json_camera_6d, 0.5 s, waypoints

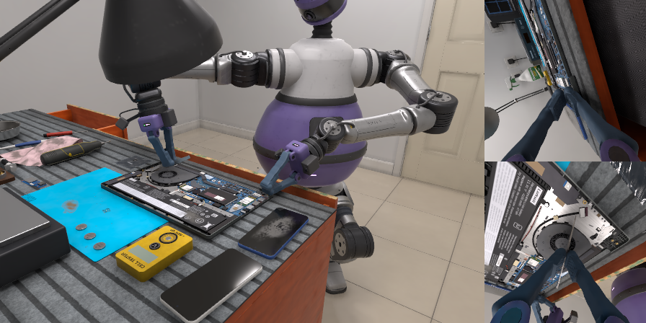R -180 -2 845, 23 92 31, 25 -36 90, 1. L 58 56 761, -73 57 -38, 30 76 58, 0. Camera 1126, 1 -92 -38
{"right": {"position": [-0.180, -0.002, 0.845], "rotation": [-0.943, 0.125, 0.308, 0.245, -0.364, 0.898], "gripper": 0.001}, "left": {"position": [0.058, 0.056, 0.761], "rotation": [-0.620, -0.305, 0.723, 0.296, 0.762, 0.576], "gripper": 0.000}}

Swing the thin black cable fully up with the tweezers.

{"right": {"position": [-0.187, -0.002, 0.847], "rotation": [-0.943, 0.126, 0.309, 0.245, -0.366, 0.898], "gripper": 0.000}, "left": {"position": [0.059, 0.060, 0.761], "rotation": [-0.622, -0.302, 0.722, 0.301, 0.759, 0.577], "gripper": 0.000}}
